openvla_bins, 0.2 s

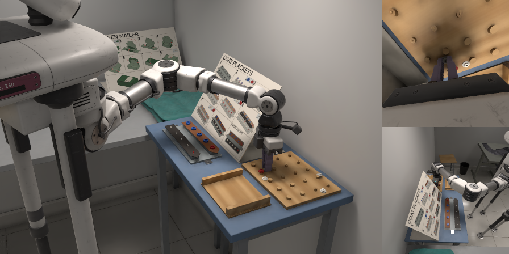R 244 126 1309, 2 89 45, 20 44 -88, 10. Camera 741, -1 -89 -46

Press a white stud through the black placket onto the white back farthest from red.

128 126 127 128 128 128 0
